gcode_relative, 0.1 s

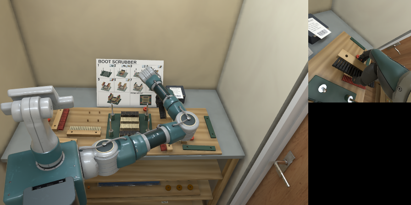R 407 -555 187, -2 1 -100, -29 -96 0, 55, tips 15 11 124, 24 81 126, 6 81 125, -10 43 56, -22 41 51. Base. Camera -437 -106 996, 70 -32 -64, -36 -93 7

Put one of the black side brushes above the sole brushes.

G91 G1 X1.7 Y4.4 Z1.6 A0.0 B0.0 C0.0 S39.7
M100 (thumb) 1.0 1.9 -0.9
M100 (index) -0.3 -1.0 0.0
